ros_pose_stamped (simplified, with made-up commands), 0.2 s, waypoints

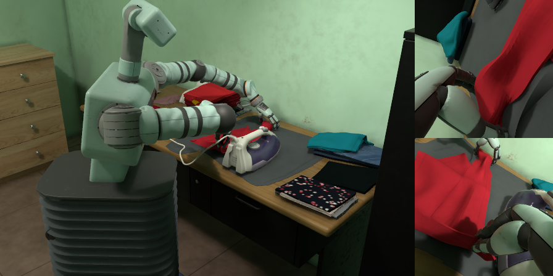R 352 285 53, -16 14 -98, 86 50 -7, 0, tips 12 36 105, 19 44 106, 4 40 105. L 583 573 15, 25 18 -95, -71 71 -5, 62, tips 13 -2 104, 18 -77 106, 3 -77 105. Camera 331 -1213 788, -2 91 -42, 100 2 -1
right_pose: {position: {x: 0.3520, y: 0.2849, z: 0.0533}, orientation: {x: -0.501, y: -0.859, z: -0.022, w: 0.106}}
right_gripper: {position: 0.0000}
right_thumb: {thumb_x: 0.0123, thumb_y: 0.0361, thumb_z: 0.1051}
right_index: {index_x: 0.0186, index_y: 0.0445, index_z: 0.1062}
right_middle: {middle_x: 0.0038, middle_y: 0.0403, middle_z: 0.1045}
left_pose: {position: {x: 0.5832, y: 0.5729, z: 0.0147}, orientation: {x: -0.382, y: 0.911, z: 0.035, w: 0.154}}
left_gripper: {position: 0.0622}
left_thumb: {thumb_x: 0.0126, thumb_y: -0.0019, thumb_z: 0.1042}
left_index: {index_x: 0.0176, index_y: -0.0768, index_z: 0.1055}
left_middle: {middle_x: 0.0031, middle_y: -0.0766, middle_z: 0.1054}

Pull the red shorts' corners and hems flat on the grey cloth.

right_pose: {position: {x: 0.3521, y: 0.2849, z: 0.0532}, orientation: {x: -0.501, y: -0.859, z: -0.022, w: 0.106}}
right_thumb: {thumb_x: 0.0196, thumb_y: 0.0798, thumb_z: 0.0741}
right_index: {index_x: 0.0136, index_y: 0.0121, index_z: 0.0861}
right_middle: {middle_x: 0.0044, middle_y: 0.0282, middle_z: 0.0962}
left_pose: {position: {x: 0.5824, y: 0.5722, z: 0.0192}, orientation: {x: -0.384, y: 0.910, z: 0.035, w: 0.153}}
left_gripper: {position: 0.0617}
left_thumb: {thumb_x: 0.0131, thumb_y: -0.0020, thumb_z: 0.1042}
left_index: {index_x: 0.0177, index_y: -0.0767, index_z: 0.1056}
left_middle: {middle_x: 0.0032, middle_y: -0.0762, middle_z: 0.1055}
